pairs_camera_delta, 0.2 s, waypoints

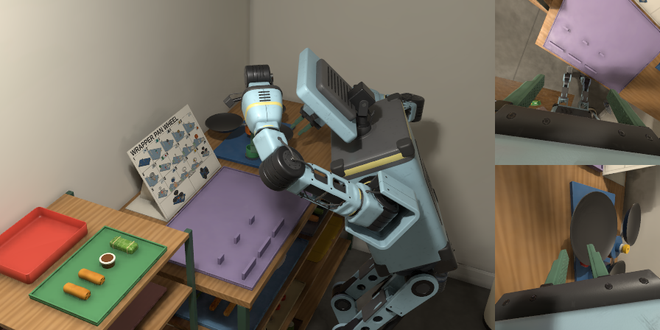R 209 -152 2535, -66 56 51, -73 -64 -25, 34. L 27 -80 1850, -1 84 54, 10 -54 84, 110. Base. Camera 2193, 0 -84 -54

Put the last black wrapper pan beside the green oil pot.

R: position x=+15 y=-39 z=-28 rotation rx=-0.1 ry=+0.0 rz=-0.1 grip=+18 | L: position x=+0 y=+1 z=+0
